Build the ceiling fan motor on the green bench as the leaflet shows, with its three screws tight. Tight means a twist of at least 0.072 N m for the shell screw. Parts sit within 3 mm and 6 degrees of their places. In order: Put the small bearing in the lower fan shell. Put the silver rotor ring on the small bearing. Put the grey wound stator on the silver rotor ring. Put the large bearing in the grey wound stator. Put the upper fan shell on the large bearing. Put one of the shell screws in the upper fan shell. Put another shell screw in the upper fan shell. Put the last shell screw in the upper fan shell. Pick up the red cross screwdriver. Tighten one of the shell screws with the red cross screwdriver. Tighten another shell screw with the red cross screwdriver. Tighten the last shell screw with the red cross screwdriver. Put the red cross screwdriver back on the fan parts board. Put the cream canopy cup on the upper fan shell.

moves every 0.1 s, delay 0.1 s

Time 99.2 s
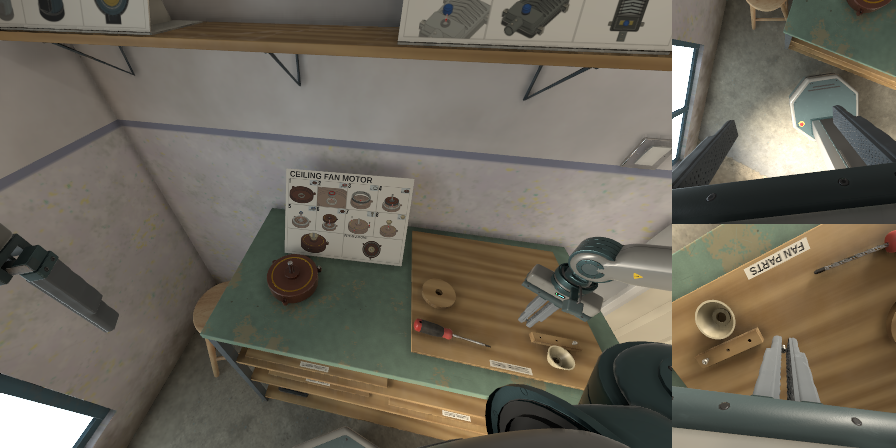C545 R620669327500600500433500574008e659554269 L408585281500600500596500529128e336541244

R434496529500515501500
R433496529501515500500
R433496529500515500500
R432496529501515500500
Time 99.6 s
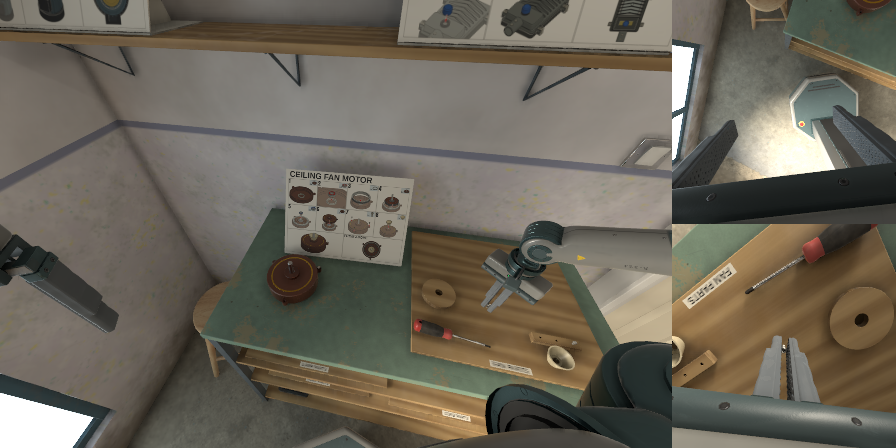C545 R601668336500600500445500584008e656559282 L408585281500600500596500529128e336541244

R433496529500516501500
R432496528501516501500
R433496527500516501500e461516561
R432496526501515500500
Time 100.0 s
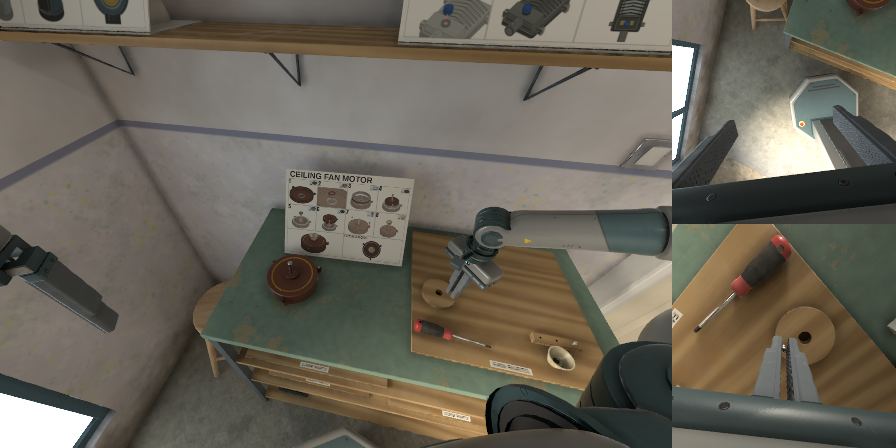C545 R579667345499600500461500592008e647565302 L408585281500600500596500529128e336541243

R432496525501515500500
R431496524501515500500
R431496523500515500500
R431496522500515500500
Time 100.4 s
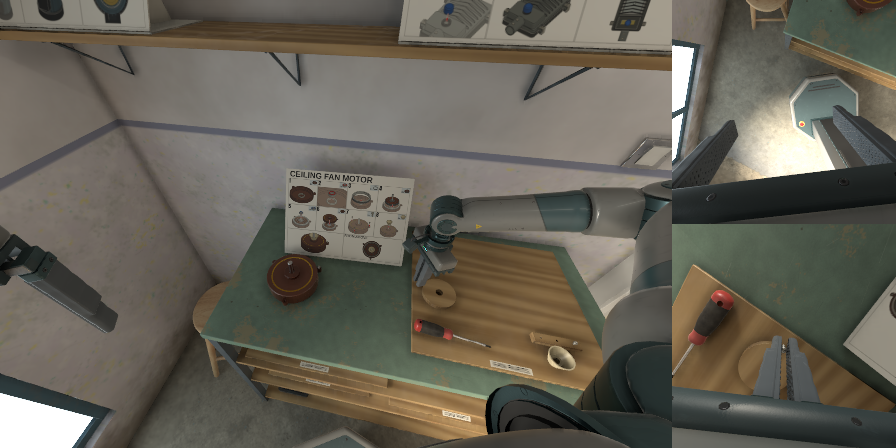C545 R557666354500600500477500597008e633570321 L408584281500600500596500529128e336541243

R430496521500516501500
R430496520501516501500e440511542
R430496519501516501500
R430496518501515500500
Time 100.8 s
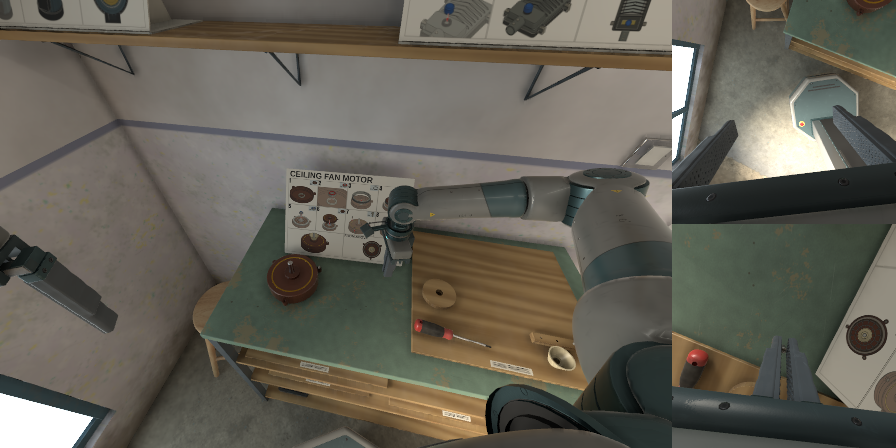C545 R534665362500600500495500600008e615575336 L408584281500600500596500529128e336541243

R429496517501515500500
R429496516501515500500
R429496515501515500500
R430496514500515501500
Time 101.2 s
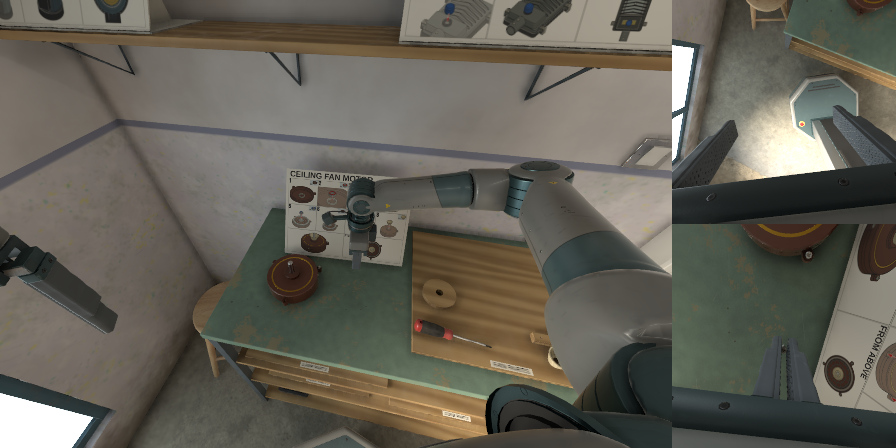C545 R511664368500600500513500599008e595578347 L408585281500600500596500529128e336541243

R429496513500515501500e430505517
R429496513501516501500
R429496513501515500500
R430496513501515500500
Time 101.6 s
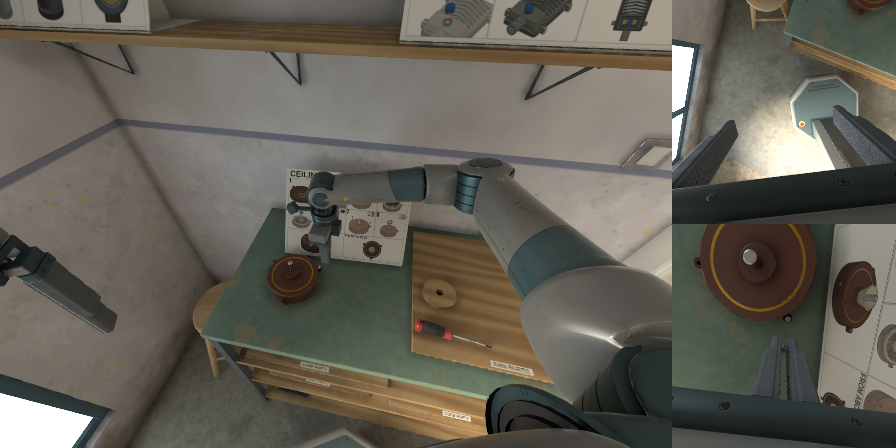C545 R488663373500600500530500595008e572580353 L408584281500600500596500529128e337541243

R430497514501514501500
R429499514501514501500
R431504514501514501500
R436512512501516501500
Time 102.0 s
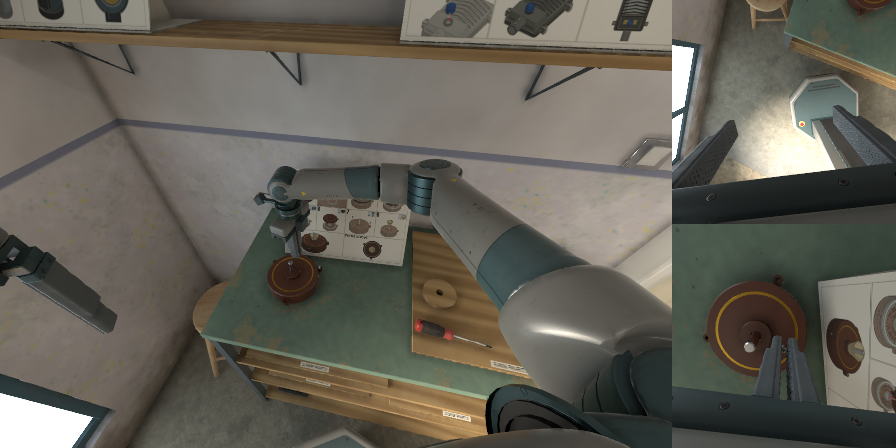C545 R465663377500600499545501589008e549581354 L408584281500600500596500529128e337541243

R444519511502517501500
R461524507502515501500
R479523504502512500500
R493516502
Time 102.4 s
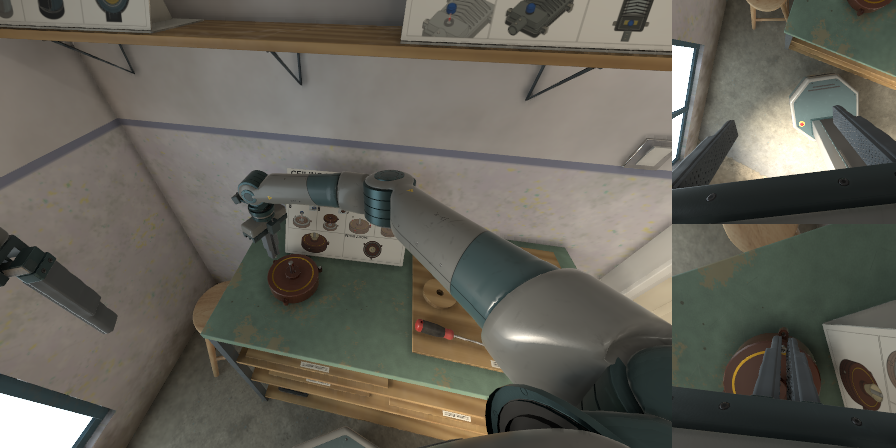C545 R447669381500600500560500580008e526584349 L408585281500600500596500529128e337541243

R500508501
R502502500500501501500
hold
hold
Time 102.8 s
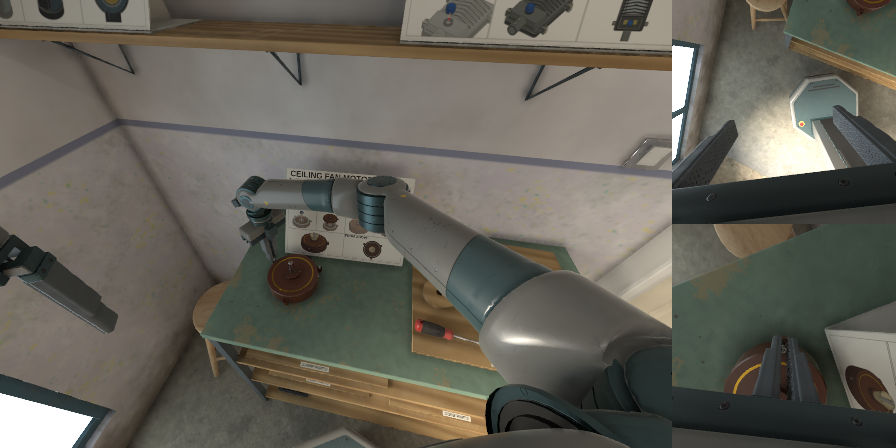C545 R446672381500600500564500577008e523587348 L408584281500600500596500529128e337541243

R501499499500500500500
R501500499
R501503499
R501505499
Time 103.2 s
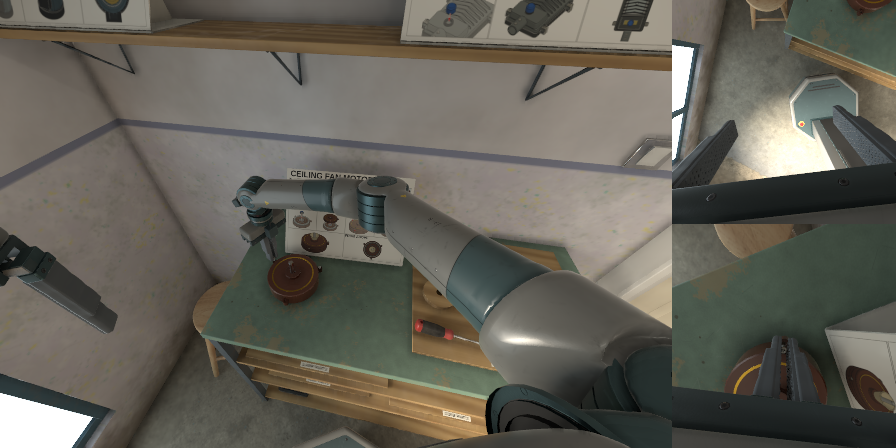C545 R446673381500600500564500577008e523587348 L408584281500600500596500529128e337541243

R501506499
R501506500
R501506500
R501506500
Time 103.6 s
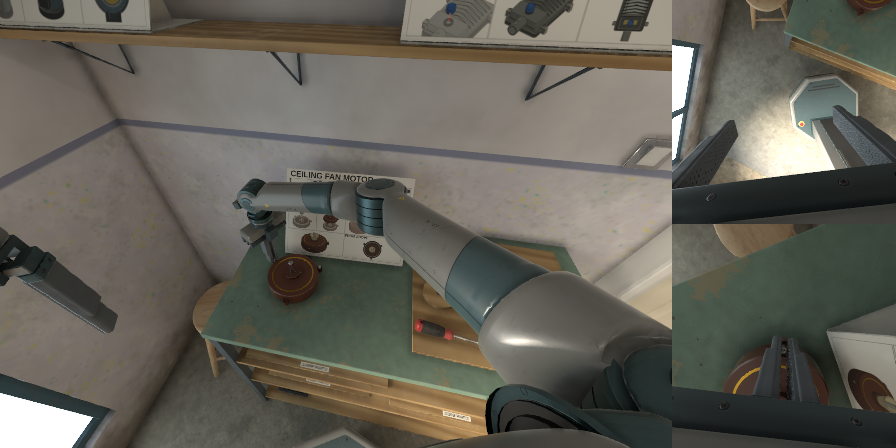C545 R446675381500600500564500577008e522588347 L408584281500600500596500529128e337541243

R501506499
R501505499
hold
R501499499
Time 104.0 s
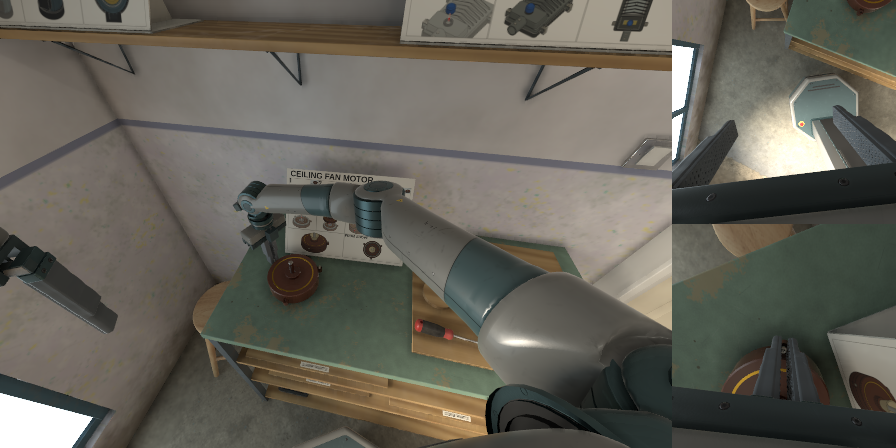C545 R446677382500600500564500577008e521589347 L408584281500600500596500529128e337541243

hold
R501497499
hold
hold
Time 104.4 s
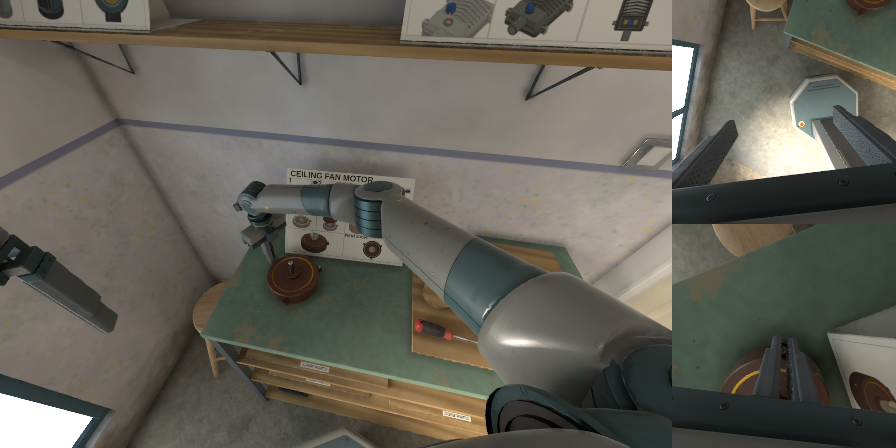C545 R446677382500600500564500577008e521589346 L408584281500600500596500529128e337541243

hold
R502493499
R502488499
R503486499
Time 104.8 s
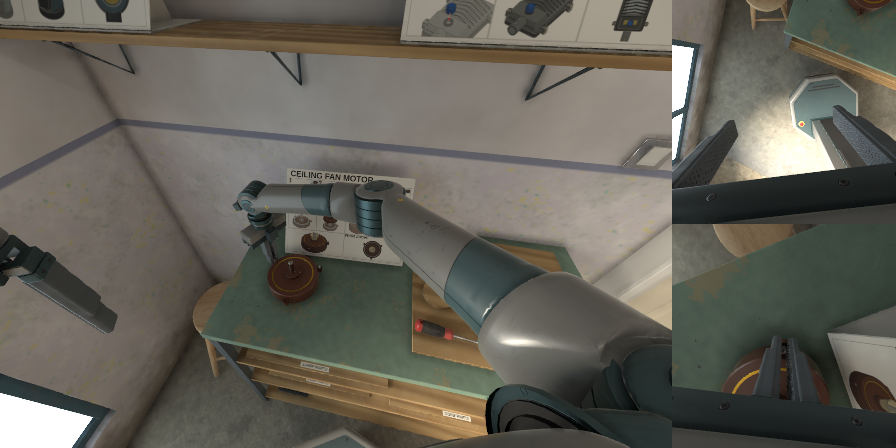C545 R446676382500600500564500577008e522589347 L408584281500600500596500529128e337541243

R504489499
R504493499499501500500
hold
hold
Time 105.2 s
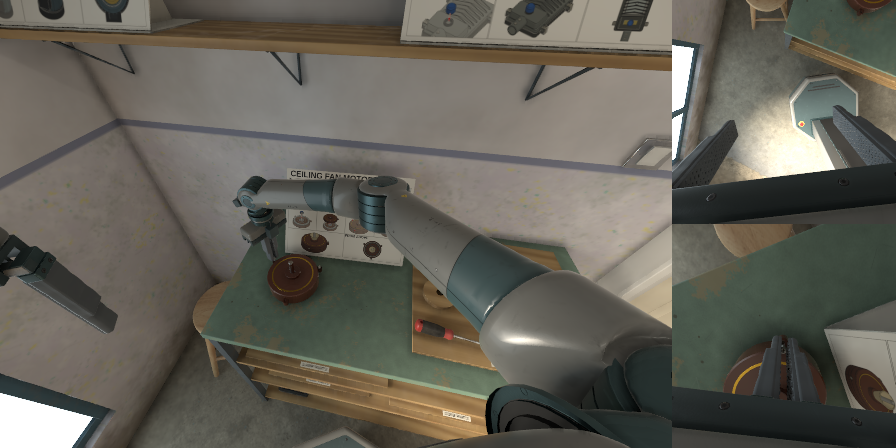C545 R447673382500600500564500577008e523587348 L408584281500600500596500529128e337541243

R501499498500500500500
hold
hold
R501500499
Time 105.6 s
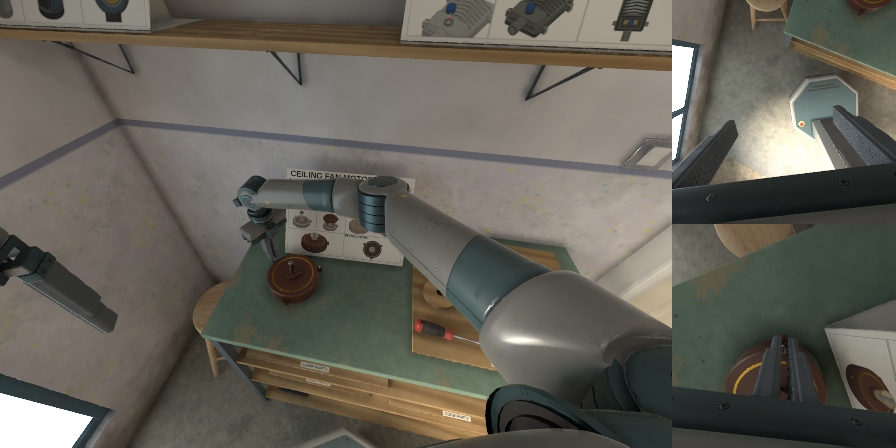C545 R447673381500600500565500576008e523587348 L408584281500600500596500529128e337541243

R500502499
R500504499
R500506499
R501506500
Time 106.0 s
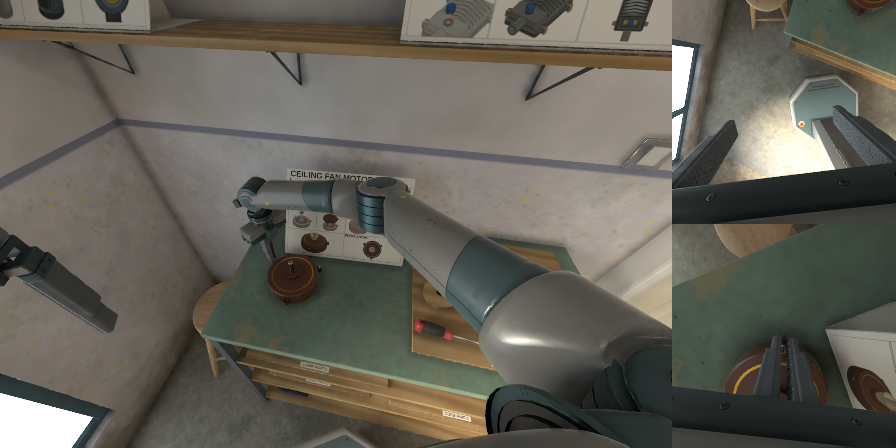C545 R446674381500600500565500576008e523587348 L408584281500600500596500529128e337541243

R501507500
R501506499
R501507499
R501505499
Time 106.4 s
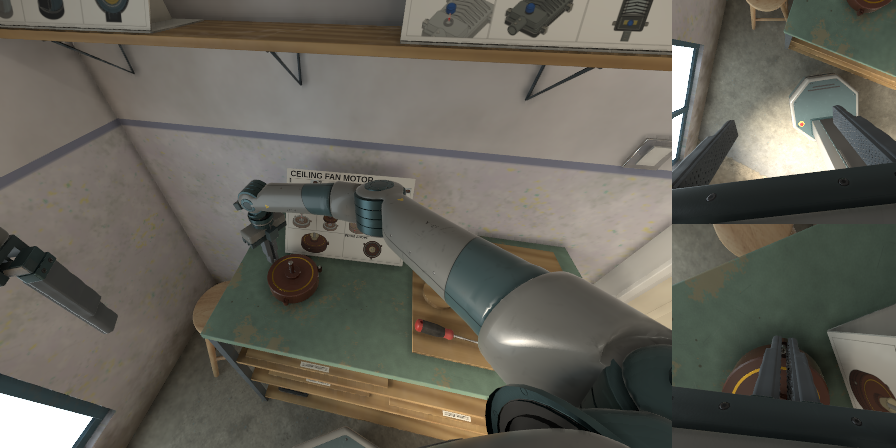C545 R446676381500600500565500576008e522588347 L408584281500600500596500529128e337541243

R502503499
hold
R502499499
hold
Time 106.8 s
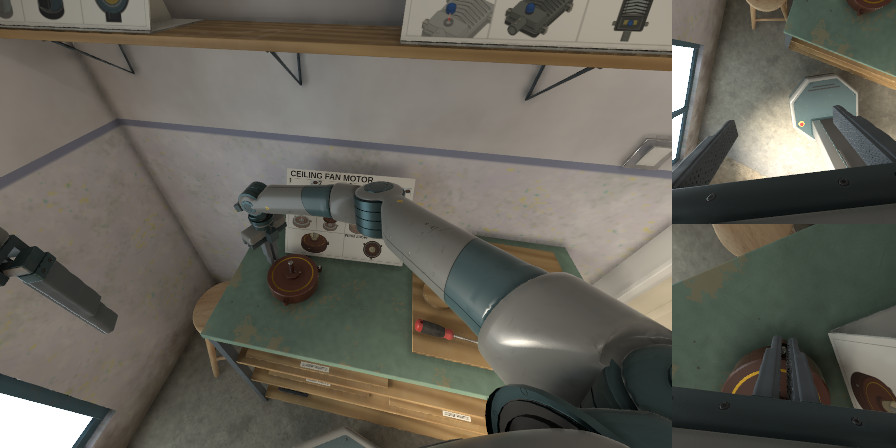C545 R446677381500600500565500576008e522589346 L408584281500600500596500529128e337541243

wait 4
R502498499500500500522
R502497499
R502496499
R502493499
R503482499
R505469498500501500500
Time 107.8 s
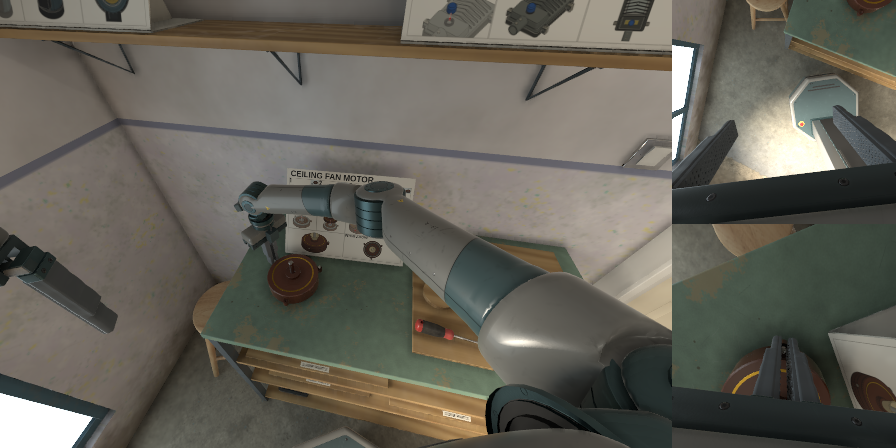C545 R446677381500600500565500576008e522589346 L408584280500600500596500529128e337541243

R515454496500503500500
R528451493500504500500
R544457491500505500500
R558467488500505500500
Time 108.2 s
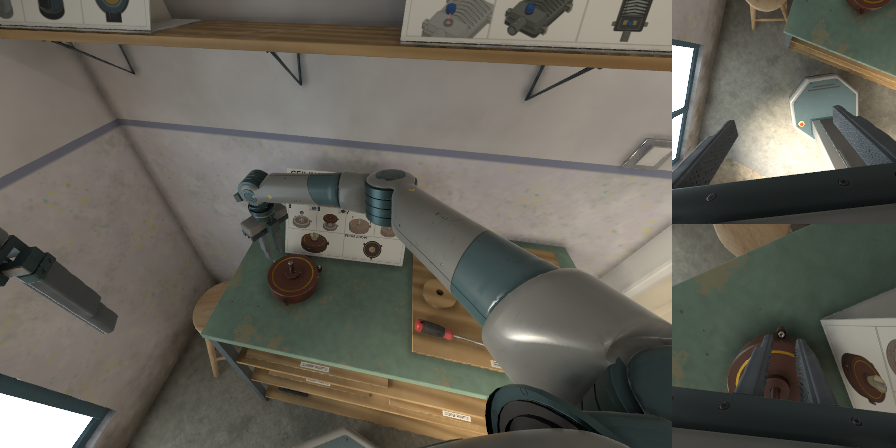C545 R450665381500600500566500575030e529583351 L408584280500600500596500529128e337541243

R568481486499505500500
R572490484499505500500
R574497484499505500500
R574501483499505499500
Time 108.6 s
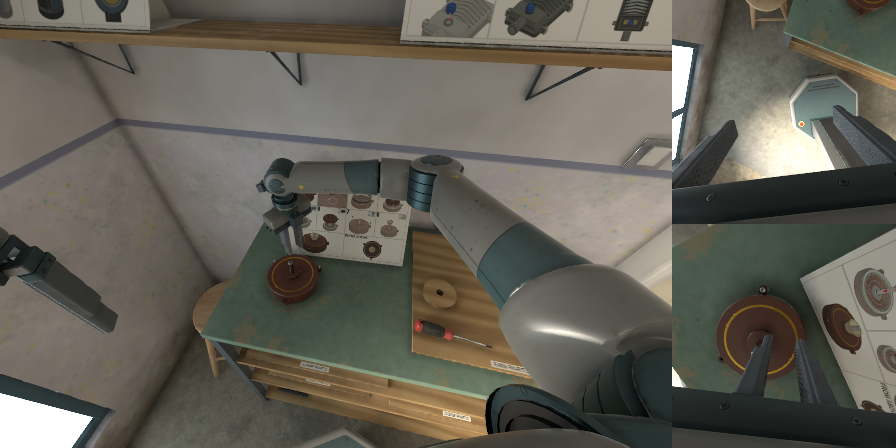C545 R469657377499600501570500571030e551579355 L408584281500600500596500529128e337541243

R574503484499505499500
R574504484499504499500
R574504484499504500500
R574504484499504500500
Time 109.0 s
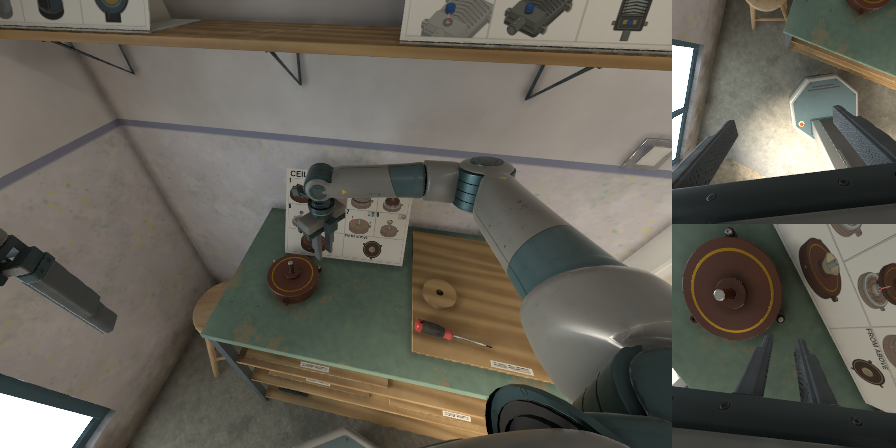C545 R492657372500600501574499567030e575579353 L408584281500600500596500529128e337541243

R573504483499505500500
R573504483499505500500
R572503482499505499500e564492471
R572503481499504499500e561491468
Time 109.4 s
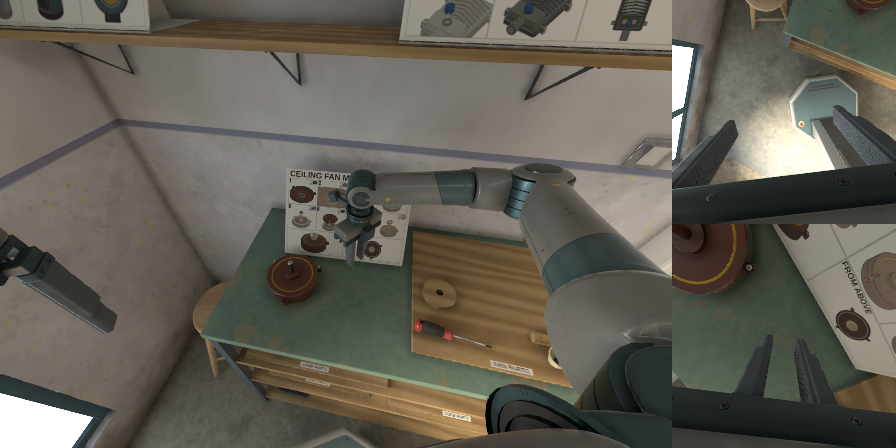C545 R516659367499600501578500563030e598579345 L408584281500600500596500529128e336541243

R571503480499504499500e559490465
R571504479499504500500e559490460
R571503478500505500500e556489457
R571503477500505500500e554486454
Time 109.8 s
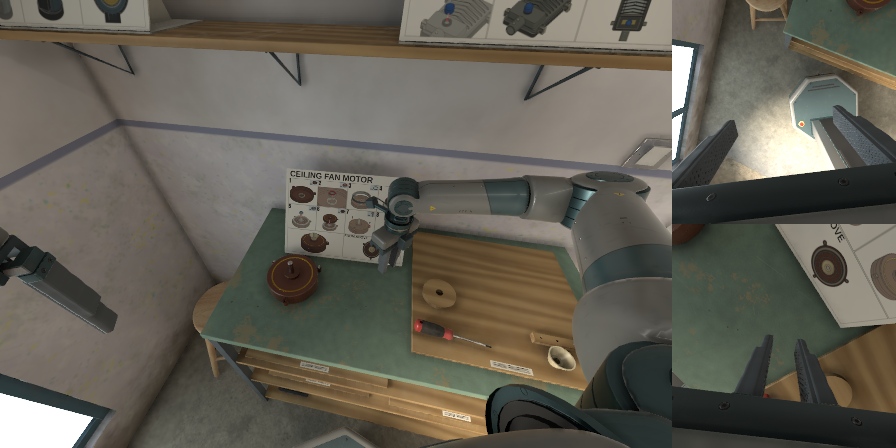C545 R539660361500600500580500559030e618576333 L408584281500600500596500529128e336541243

R571503476500505499500
R570503476500504500500
R569503475500504500500
R569503474500504500500
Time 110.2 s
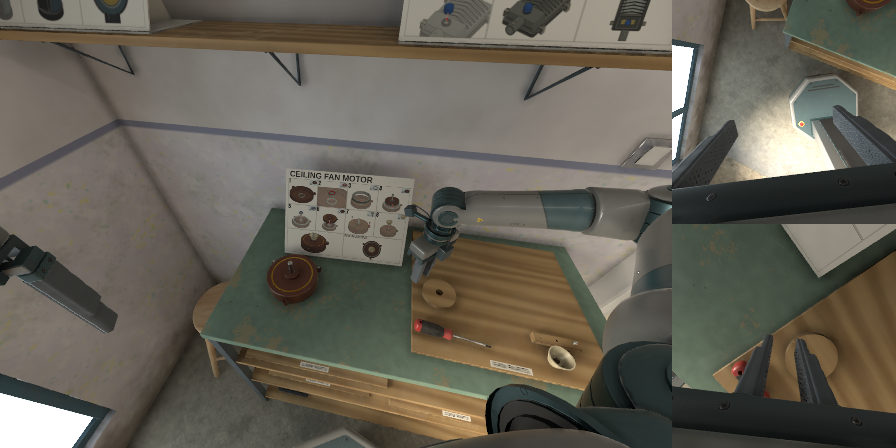C545 R562662353500600501584500555030e636571317 L408584281500600500596500529128e336541243

R568503472499505499500
R568503471499505499500
R568503471500505500500
R567502470500504500500
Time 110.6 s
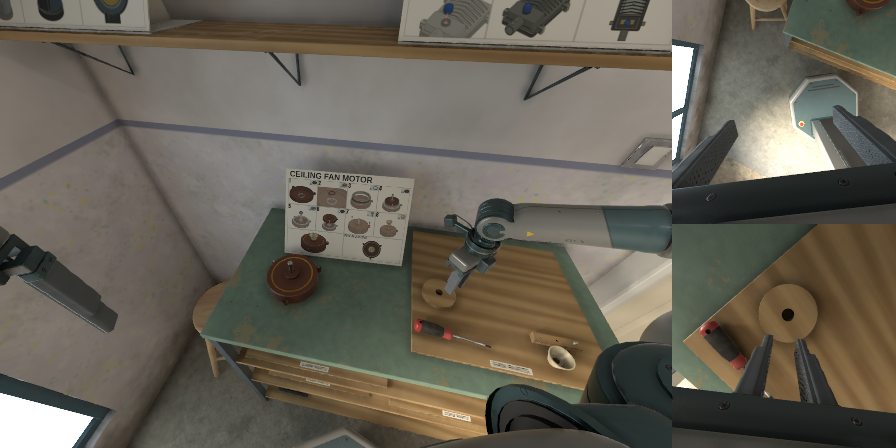C545 R587663344500600500587500550030e651563293 L408584281500600500596500529128e336541243

R567502470500504500500
R567502469500504499500
R567503469500505499500e515477447
R567503469500505500500
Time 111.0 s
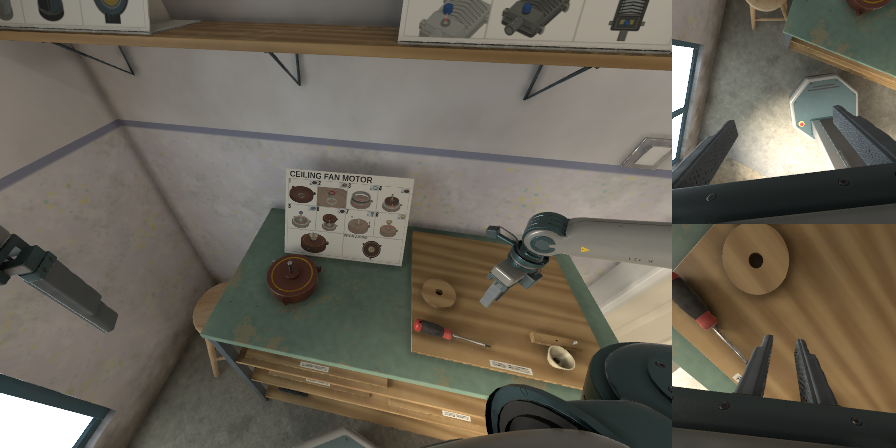C545 R606664336500600500589500547030e657556280 L408584281500600500596500529128e336541243

R567503469500505500500
R567503469500504500500
R567504468500504499500
R566505469500504499500
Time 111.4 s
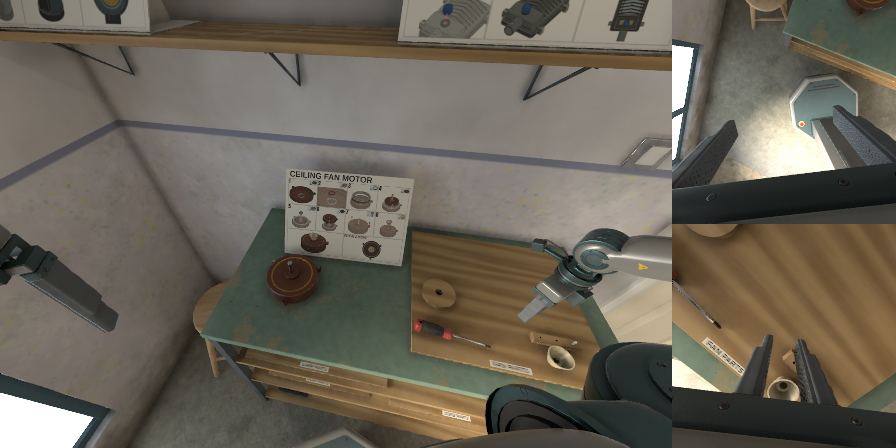C545 R628666326499600500591500542030e659549263 L408585281500600500596500529128e336541244

R564508470500504499500e501488471
R559512473500504500500
R546516478500504500500
R532517485500504500500
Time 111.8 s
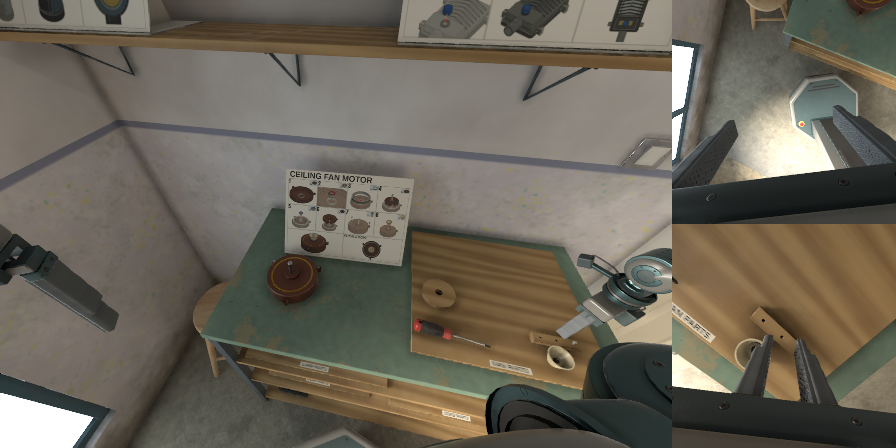C545 R650669316500600500593500538030e660544253 L408585281500600500596500529128e336541244

R517513491500503499500
hold
hold
hold
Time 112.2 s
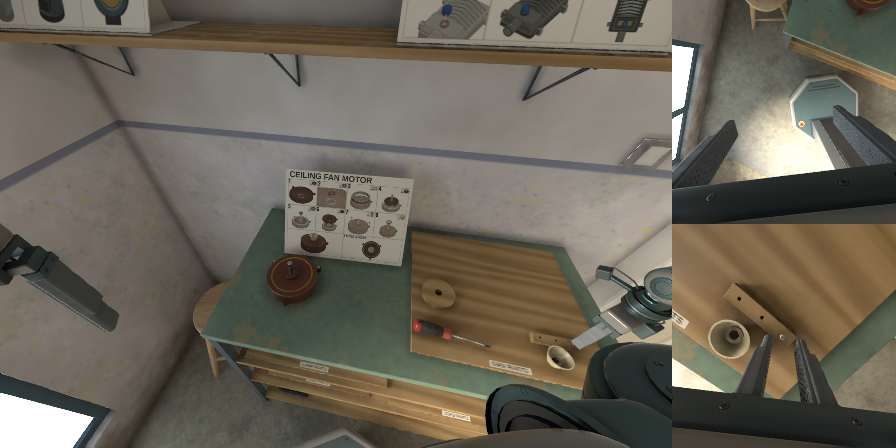C545 R658674312500600500594500534030e660545253 L408585281500600500596500529128e336541244

hold
hold
R499504498
R499509498
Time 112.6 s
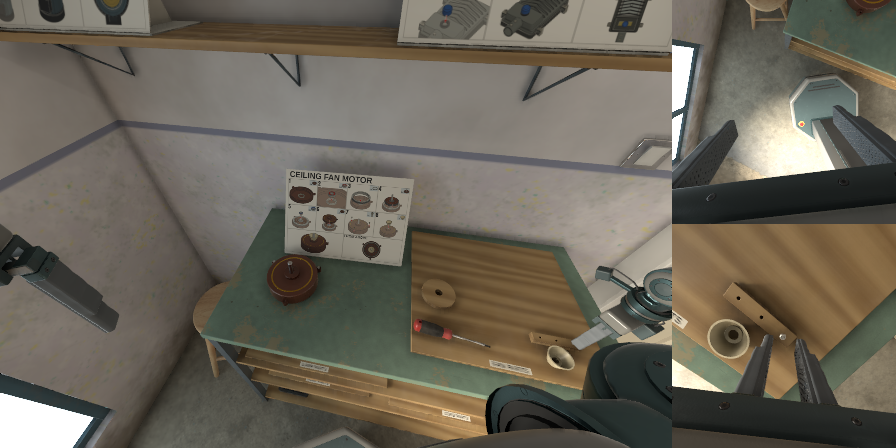C545 R658674312500600500594500534030e660545253 L408585281500600500596500529128e336541244

R499513498
R499513498
hold
hold
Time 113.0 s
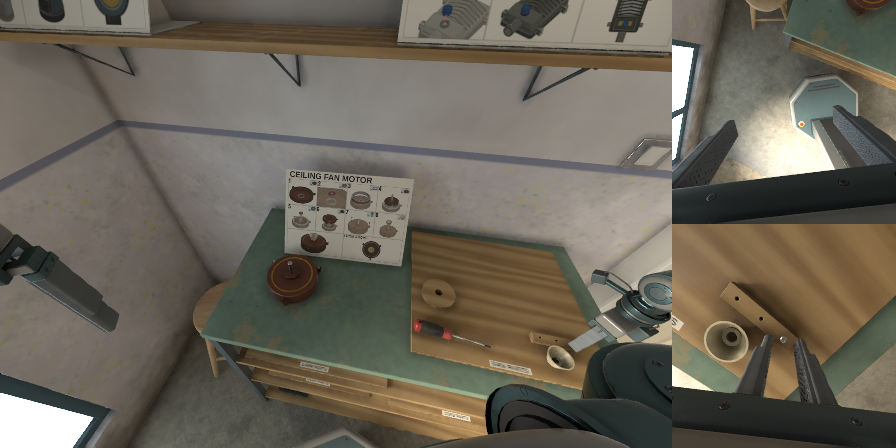C545 R658678312500600500594500534030e660546256 L408585281500600500596500529128e336541244

hold
R499499499
hold
hold
R500499499500500500470
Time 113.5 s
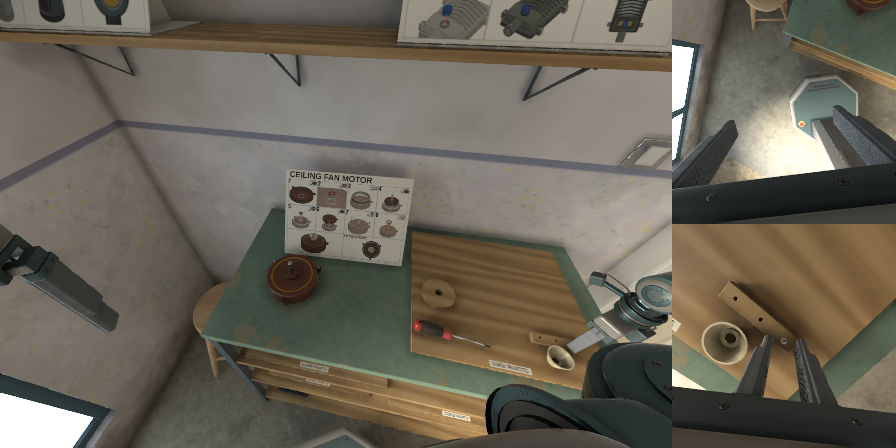C545 R658679312500600500594500534030e660546257 L408585281500600500596500529128e336541244

hold
R500499499
R499499499
R497494499
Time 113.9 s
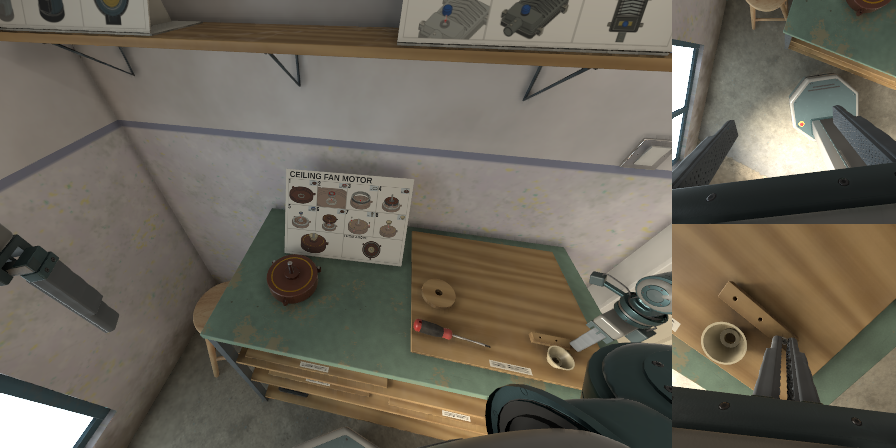C545 R658679312500600500594500534008e660547257 L408585281500600500596500529128e336541244

R493484500501501500500
R480477502501503500500
R461476505500505500500e500496492
R445480507500505500500
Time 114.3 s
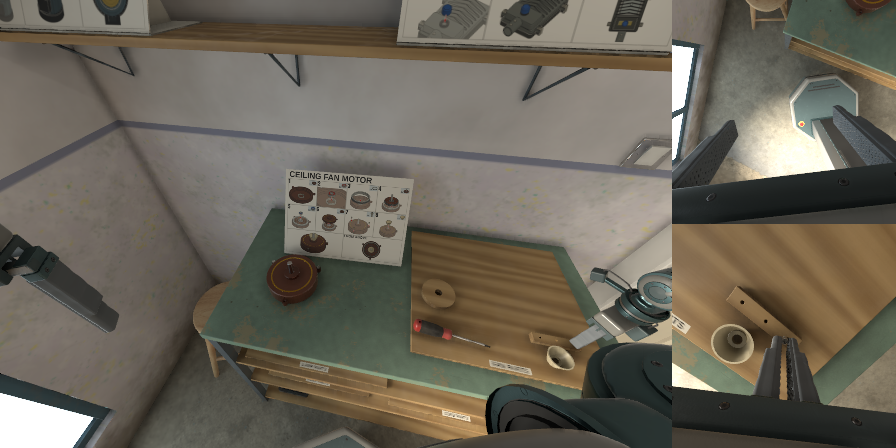C545 R654674312500600501595500532008e660545254 L408585281500600500596500529128e335541244

R435486509500505500500
R431491510500504501500
R430495509500504501500
R430497509500504501500
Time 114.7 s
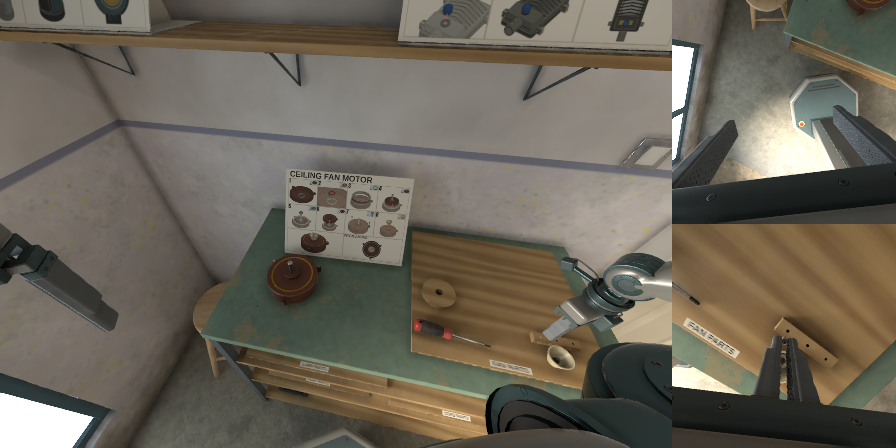C545 R634670316500600500596499527008e660545257 L408585281500600500596500529128e336541244

R429497509500505500500
R429497509500505500500
R429497510500505500500
R429498510500505501500
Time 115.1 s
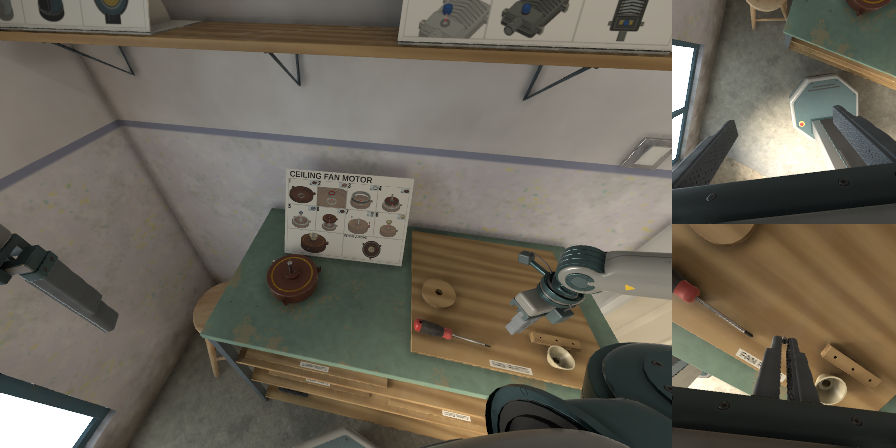C545 R611669319501600500598499522008e659551268 L408584281500600500596500529128e336541244

R429498510500505501500
R429498509500505501500
R429497509500505500500
R429497509500505500500e469530565
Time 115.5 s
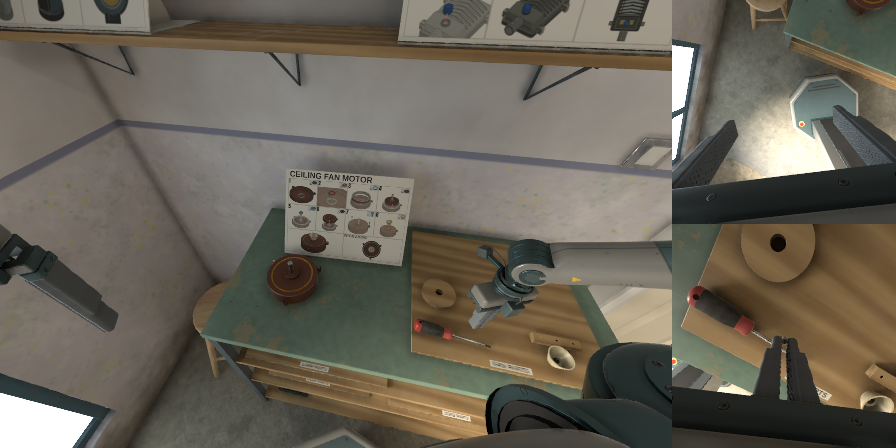C545 R588669323500600500599500516008e655560285 L408584281500600500596500529128e336541243

R429497509500505500500
R429497510500505500500
R430497510500505500500
R430498509500505501500
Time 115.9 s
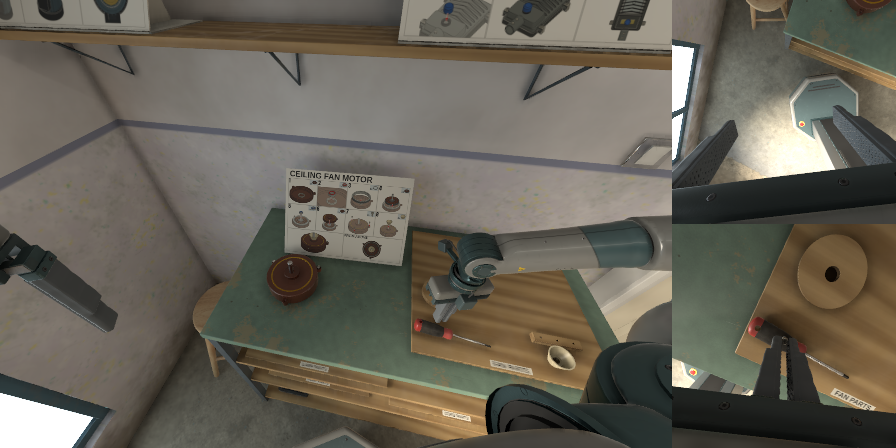C545 R565668327500600500599500510008e644570306 L408584281500600500596500529128e336541243

R430498509501505501500e443524558
R429498509501505501500
R429497510501505500500
R429497510500505500500
